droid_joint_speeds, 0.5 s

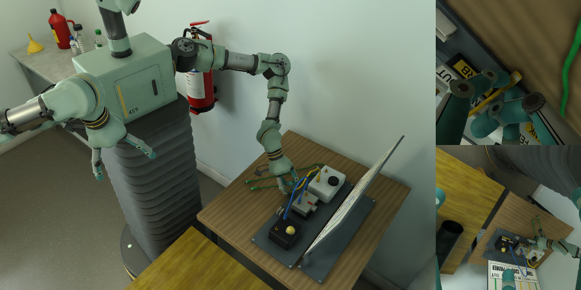R joints 124 51 -92 117 -83 113 111, 338 -186 1277, -15 22 -96, -20 95 25, 142, tips 0 -82 147, 71 41 147, -71 41 147. L joints 63 61 -110 106 28 -48 96, 496 352 826, 58 -2 -82, -81 7 -58, 17, tips 0 -29 102, 10 -1 146, -10 0 145. Torso joints 468. Base. Camera 1003 -361 1890, -58 43 -69, 63 78 -4

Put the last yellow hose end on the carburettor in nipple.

[0.00, 0.01, 0.00, 0.01, 0.00, -0.01, 0.00, 0.00, 0.000, 0.000, 0.000, 0.000, 0.000, 0.000, 0.000, 0.000, 0.000, 0.10, 0.06, -0.04, 0.12, 0.08, -0.07, -0.01, 0.87, 0.000, 0.000, 0.000, 0.000, 0.000, 0.000, 0.000, 0.000, 0.000, 0.002, 0.000, 0.000, 0.000]
